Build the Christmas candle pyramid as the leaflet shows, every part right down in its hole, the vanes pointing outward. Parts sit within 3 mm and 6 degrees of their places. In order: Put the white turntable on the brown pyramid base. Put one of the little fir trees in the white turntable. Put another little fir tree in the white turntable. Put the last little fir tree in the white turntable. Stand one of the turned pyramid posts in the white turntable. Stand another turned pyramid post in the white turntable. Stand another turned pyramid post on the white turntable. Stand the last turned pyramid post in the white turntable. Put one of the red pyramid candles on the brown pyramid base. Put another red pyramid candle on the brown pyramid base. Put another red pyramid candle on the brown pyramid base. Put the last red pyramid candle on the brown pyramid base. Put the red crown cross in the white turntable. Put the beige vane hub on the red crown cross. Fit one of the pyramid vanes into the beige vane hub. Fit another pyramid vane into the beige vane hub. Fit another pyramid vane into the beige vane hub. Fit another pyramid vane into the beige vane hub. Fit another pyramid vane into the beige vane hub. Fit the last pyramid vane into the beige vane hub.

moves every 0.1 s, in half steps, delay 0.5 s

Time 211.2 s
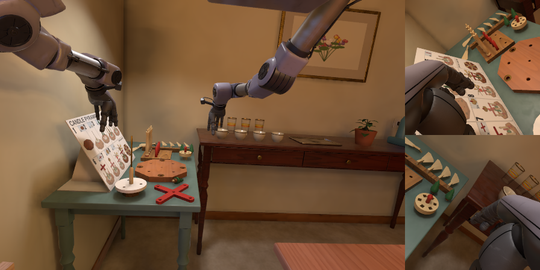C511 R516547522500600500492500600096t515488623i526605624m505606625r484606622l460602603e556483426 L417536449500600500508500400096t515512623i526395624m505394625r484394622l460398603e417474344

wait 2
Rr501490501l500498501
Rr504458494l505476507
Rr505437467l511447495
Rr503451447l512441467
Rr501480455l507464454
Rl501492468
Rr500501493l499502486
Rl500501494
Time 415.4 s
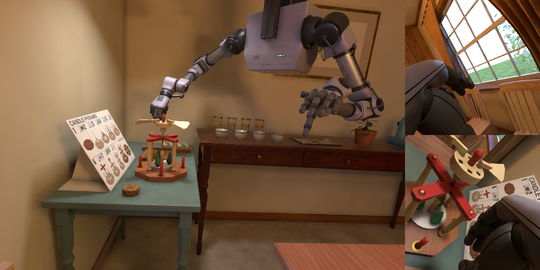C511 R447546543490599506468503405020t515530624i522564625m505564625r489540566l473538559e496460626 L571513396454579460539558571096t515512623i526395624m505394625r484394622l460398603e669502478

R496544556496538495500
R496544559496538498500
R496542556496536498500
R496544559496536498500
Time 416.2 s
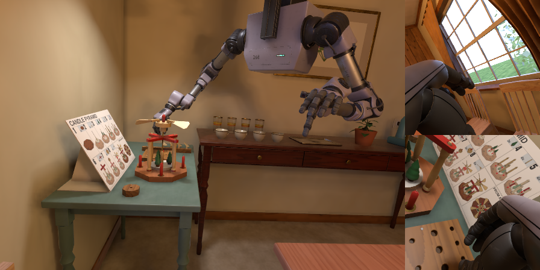C511 R445564567500600503423502436020t515530624i522564625m505564625r489540566l473538559e513471629 L571513396454579460539558571096t515512623i526395624m505394625r484394622l460398603e668502478

R496544556496536501500
R496542554496536501500
R497540548497534500500
R497536535497524500500
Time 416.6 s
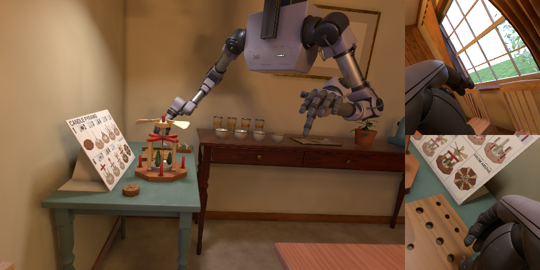C511 R444573580502600500409502459020t515530624i522564625m505564625r489540566l473538559e520478628 L571513396454579460539558571096t515512623i526395624m505394625r484394622l460398603e668502478

R499534518498512501500
R500524503500504500500
R499512498
hold
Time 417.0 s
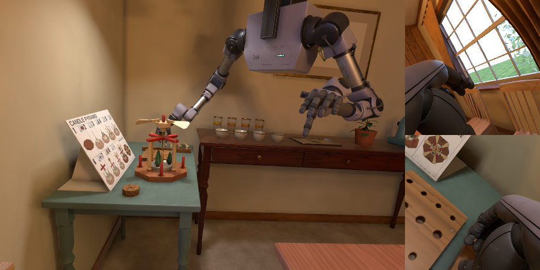C511 R444582591502600495401501484020t515530624i522564625m505564625r489540566l473538559e525485624 L571513396454579460539558571096t515512623i526395624m505394625r484394622l460398603e668502478

hold
hold
R500500500
Rt500501500i500499500m500498500
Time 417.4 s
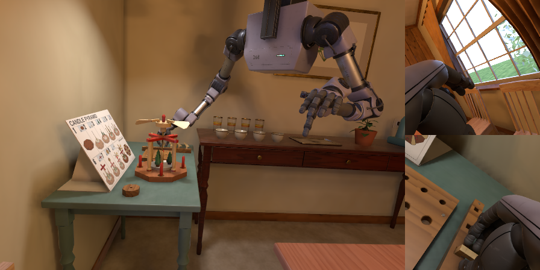C511 R444588594501600494400501492020t515530624i522564625m505564625r489540566l473538559e527490621 L571513396454579460539558571096t515512623i526395624m505394625r484394622l460398603e668502478

Rt500504500i500496500m500495500
Rt500504500i500496500m500495500
Rt500504500i500495500m500495500
Rt500504500i500495500m500495500
Rt500504500i500495500m500495500
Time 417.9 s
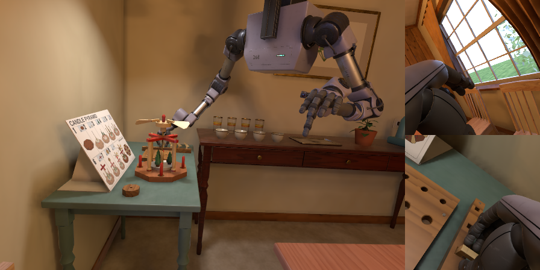C511 R443589594501600494400501492019t515530624i522564625m505563625r489540566l473538559e527490621 L571513396454579460539558571096t515512623i526395624m505394625r484394622l460398603e668502478

Rt500502500i500495500m500499500
Rt500501500i500499500m500498499
Rt501507498i500498499m500496498r500500499
Rt501512496i500495498m500493497r500500497l500500498
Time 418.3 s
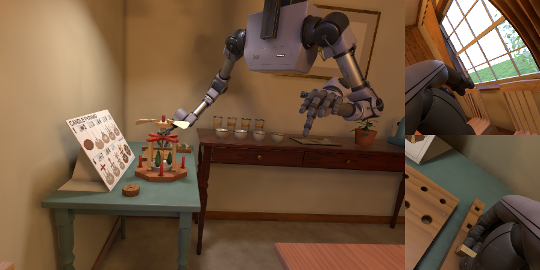C511 R443589594501600494400501492008t515534624i521558625m505557626r489540566l473538559e527490621 L571513396454579460539558571096t515512623i526395624m505394625r484394622l460398603e668502478

R501498502t502515495i499493497m500492496
R501484502t501514495r500500497l500500497
R500468500i499492497r500500497
R500460484501494502500r500500497l500500498
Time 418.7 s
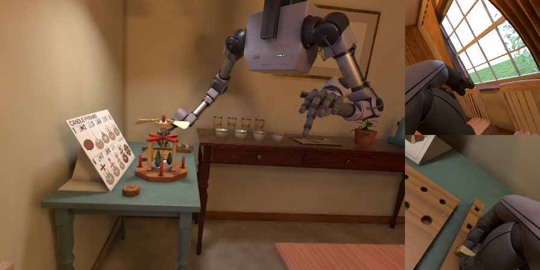C511 R443588594501600494400501492006t515535625i521556626m505556626r489540566l473538559e527490621 L571513396454579460539558571096t515512623i526395624m505394625r484394622l460398603e668502478

R502460463501486502500r500500497l500500498
R503456439502480499500
R505446422502474499500r500501497l500501498
R506440414503470500500
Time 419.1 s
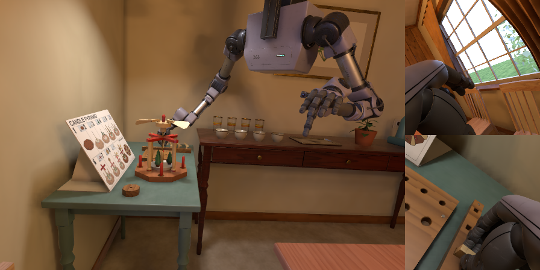C511 R443585594501600494400501492004t515537624i521556625m505555625r489540562l473538556e526486624 L571513396454579460539558571096t515512623i526395624m505394625r484394622l460398603e668502478

R507436411503468500500
R505434409503470500500r500501499l500501498
R504430411502470499500
R503428414502468499500
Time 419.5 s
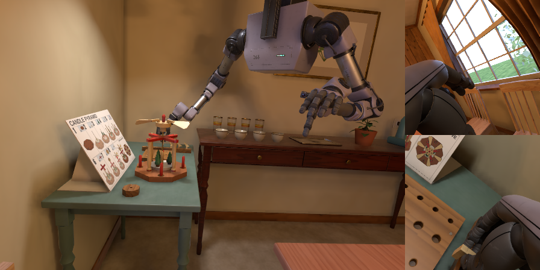C511 R444576583502600496402501479004t515536624i521556625m505555625r489540559l473538554e523480627 L571513396454579460539558571096t515512623i526395624m505394625r484394622l460398603e668502478

R502426418503468500500m500493497r500501499l500501499
R502424418503468500500
R502424418503470500500
R502428418503470500500
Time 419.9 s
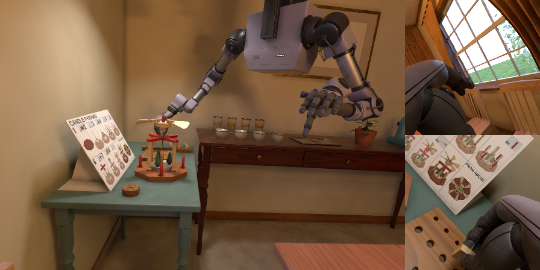C511 R445562564502600498409501458004t515536624i521556625m505555625r488542557l472539551e515474629 L571513396454579460539558571096t515512623i526395624m505394625r484394622l460398603e668502478

R502430412501470502500
R507440408501470502500
R512448405501470502500
R517454398501468502500
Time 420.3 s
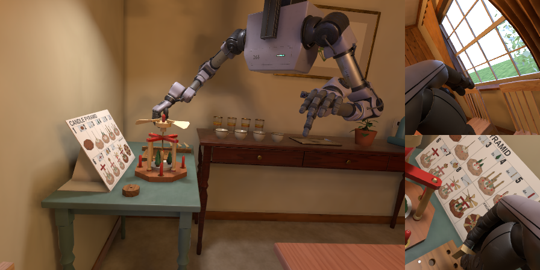C511 R446546547501600501421502439004t515536624i521556625m505555625r488543556l472540551e503466627 L571513396454579460539558571096t515512623i526395624m505394625r484394622l460398603e668502478

R515460399504468502500
R514470408504472502500
R514480423501478502500
R507496451501484502500
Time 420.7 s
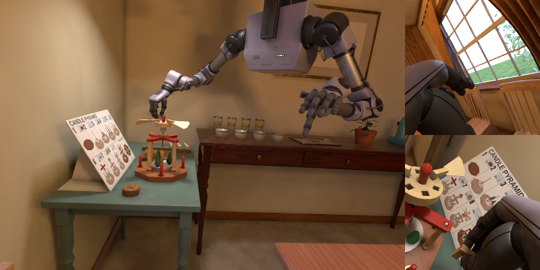C511 R447533528500600502436502423004t515537624i521556625m505555625r488543556l472540550e505485616 L571513396455579460539558571096t515512623i526395624m505394625r484394622l460398603e668503478

R505510474501490502500
R503512490
hold
hold
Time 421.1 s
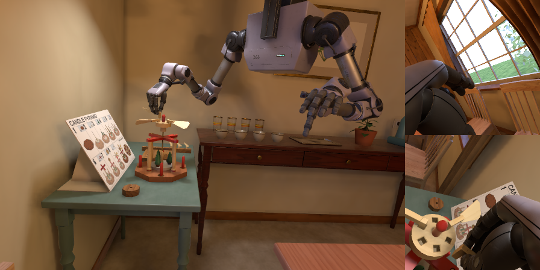C511 R450526509498600503453502412004t515537624i521556625m505555625r488543556l472540550e510509585 L571513395455579459539559571096t515512623i526395624m505394625r484394622l460398603e668503478

hold
hold
R498502501502496499500
R497504502500492497500
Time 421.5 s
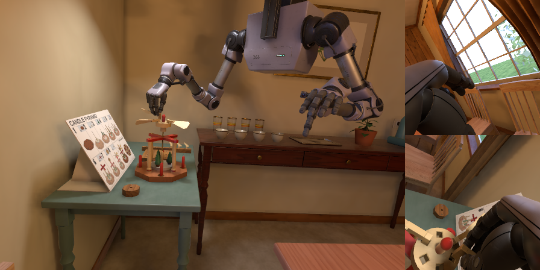C511 R451527505497600504457502410004t515537624i521556625m505555625r488543556l472540550e512512578 L571513396454579460539558571096t515512623i526395624m505394625r484394622l460398603e668502478

R497504502499490496500
R497506502499490496500
R498508501499494498500
R500510500
R502512499
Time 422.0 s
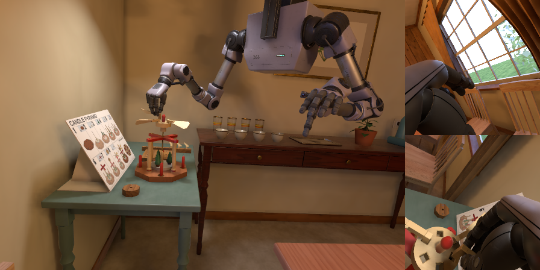C511 R450528505498600504460503408004t515537624i521556625m505555625r488543556l472540550e511511579 L571513396454579460539558571096t515512623i526395624m505394625r484394622l460398603e668502478

R500512500
R500512500500496500500
R500512500500494500500
R499512498500494500500
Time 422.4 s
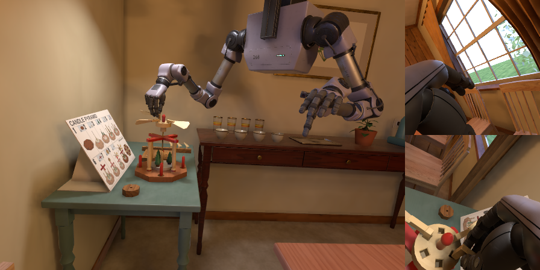C511 R450529506499600504464503407004t515537624i521556625m505555625r488543556l472540550e510510581 L571513396454579460539558571096t515512623i526395624m505394625r484394622l460398603e668502478

R499512498500494500500
hold
hold
hold
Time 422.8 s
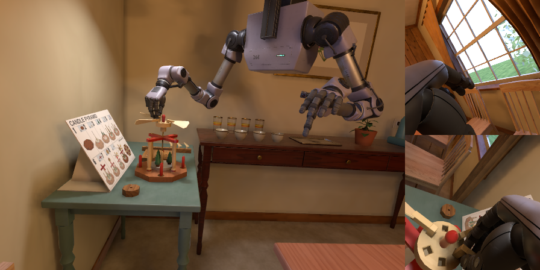C511 R450532506499600504466503406004t515537624i521556625m505555625r488543556l472540550e510511581 L571513396454579460539558571096t515512623i526395624m505394625r484394622l460398603e668502478

Rt500507498i500496499m500496499
Rt499500500i500499500m500499500
Rt500499500i500501500m500501500
hold
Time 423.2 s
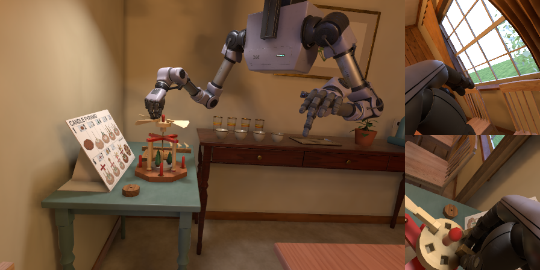C511 R450533506499600503469503405004t515537624i521556625m505555625r488543556l472540550e510511581 L571513396454579460539558571096t515512623i526395624m505394625r484394622l460398603e668502478

Rt500500499i500501500m500501500
Rt500499500i500501500m500501500
Rt500495500i500505500m500505499
Rt500494500i501506500m500507499r500498505l500499504
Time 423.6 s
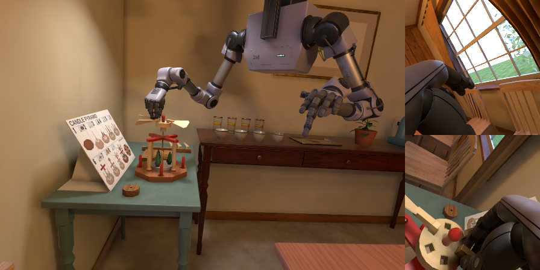C511 R450533506499600503469503405007t515534624i521557626m505556626r488543556l472540550e510511581 L571513396454579460539558571096t515512623i526395624m505394625r484394622l460398603e668502478

Rt500496500r500499505l501498506
Rt500499500r500500506l501498506
R501492502r500499505l500499504
R501476504500502500500r500499504l500500503
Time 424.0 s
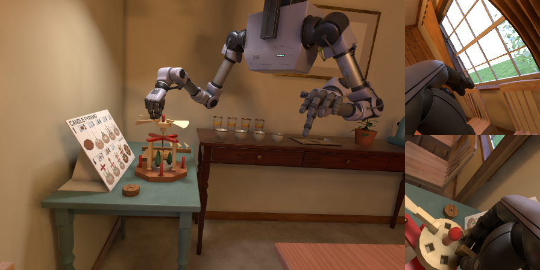C511 R450533506499600503469503405011t515533624i521559626m505558626r488543556l472540550e510511581 L571513396454579460539558571096t515512623i526395624m505394625r484394622l460398603e668502478

R501474517500506500500r500499503l500500502
R501488537500512500500
R506508563499520498500
R510526584499528498500
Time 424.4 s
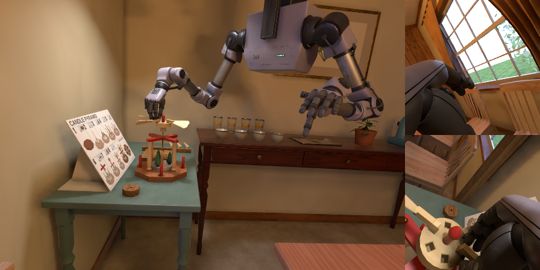C511 R450533506499600503469503405020t515529624i522564626m505564625r489541563l473538557e510510581 L571513396454579460539558571096t515512623i526395624m505394625r484394622l460398603e668502478

R508540595499532498500
R509548599497534500500
R508552601497536500500
R508554598496536498500
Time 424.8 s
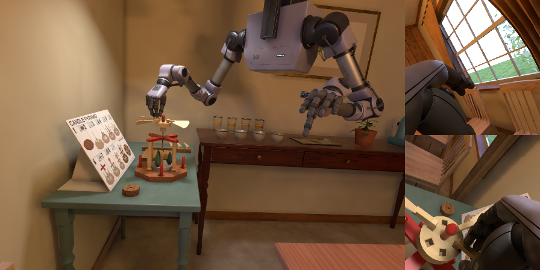C511 R451530513500600503460503408020t515529624i522564626m505564625r489540566l473538559e508504595 L571513395454579460539558571096t515512623i526395624m505394625r484394622l460398603e669502478

R508558595496536498500
R509560592496534498500
R507566591498534497500
R505568590499534498500
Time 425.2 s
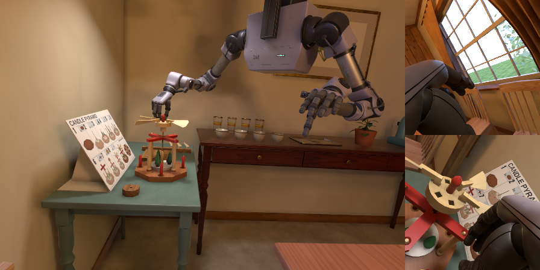C511 R452539533501600502439502421020t515529624i522564626m505564625r489540566l473538559e507479622 L571513396454579460539558571096t515512623i526395624m505394625r484394622l460398603e669502478

R503570592497536500500
R505570590497538500500
R503566589497536500500
R503566589498534501500
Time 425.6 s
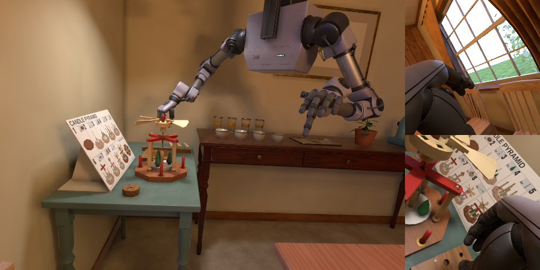C511 R454552553503600500422502438020t515529624i522564626m505564625r489540566l473538559e507463631 L571513396454579460539558571096t515512623i526395624m505394625r484394622l460398603e669502478

R503566589498534501500
R505566588498536501500
R504560576498532501500
R502548562500524500500
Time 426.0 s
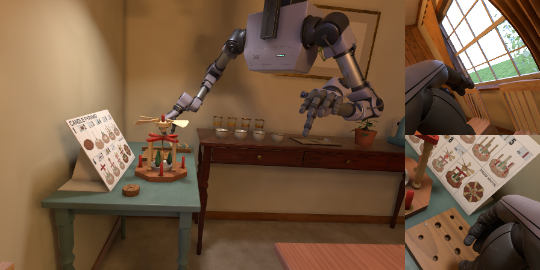C511 R455567572503600497408501461020t515529624i522564626m505564625r489540566l473538559e521471632 L571513396454579460539558571096t515512623i526395624m505394625r484394622l460398603e668502478

R502540542500516500500
R500534520500510500500
R501526504
R499512498
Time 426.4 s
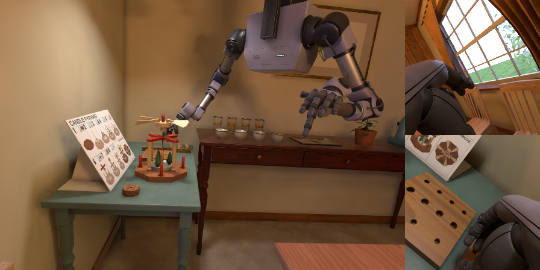C511 R456581590501600495401500484020t515529624i522564626m505564625r489540566l473538559e530479630 L571513396454579460539558571096t515512623i526395624m505394625r484394622l460398603e668502478

hold
hold
hold
Rt500503500i500496500m500497500
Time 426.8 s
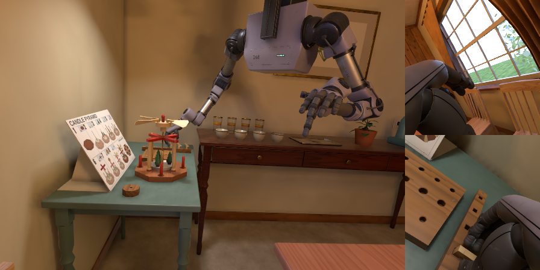C511 R456588596501600494400501493020t515529624i522564626m505564625r489540566l473538559e533485626 L571513395454579460539558571096t515512623i526395624m505394625r484394622l460398603e668502478

Rt500504500i499494500m500495500
Rt500504500i499494499m500495500
Rt500504500i499494499m500495500
Rt500504500i499495500m500495500
Rt500504500i500498500m500495500
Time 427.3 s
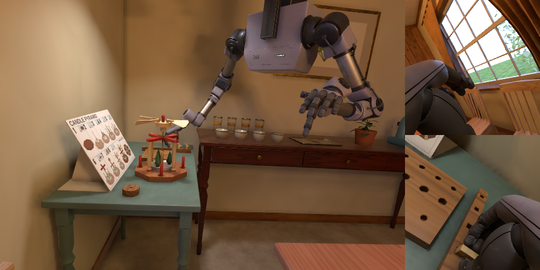C511 R456588596501600495400501493018t515530624i522563626m505564625r489540566l473538559e533485626 L571513396454579460539558571096t515512623i526395624m505394625r484394622l460398603e668502478

Rt500499500i500501500m500497500
Rt501505498i500497498m500498498
Rt501511496i499493498m500496497r500500497l500500498
Rt502515495i499492497m500494496
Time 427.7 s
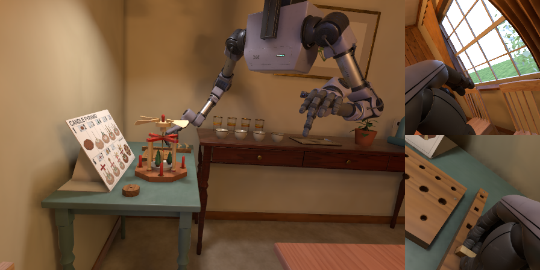C511 R456588596501600495400501493007t515534624i521556626m505557625r489540566l473538559e533485626 L571513396454579460539558571096t515512623i526395624m505394625r484394622l460398603e668502478

R501492502m500494497r500500497l500500497
R500476503r500500497
R499464496t501513496l500500498
R500462480r500500497l500500498
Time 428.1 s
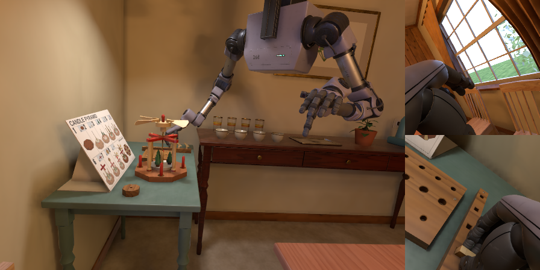C511 R456588596501600495400501493005t515535624i521556625m505556625r489540565l473538559e533485626 L571513396454579460539558571096t515512623i526395624m505394625r484394622l460398603e668502478

R501458456
R501452436r500501497l500501498
R501444423
R500440416r500501498l500501498
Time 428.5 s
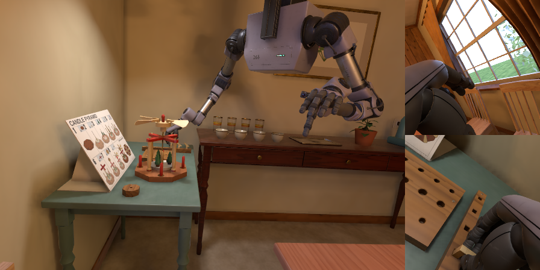C511 R456584596501600495400501493004t515536624i521555625m505555625r489540561l473538556e531481629 L571513396454579460539558571096t515512623i526395624m505394625r484394622l460398603e668502478

R501438413
R501438410
R501438410r500501499l500501499
R502438412
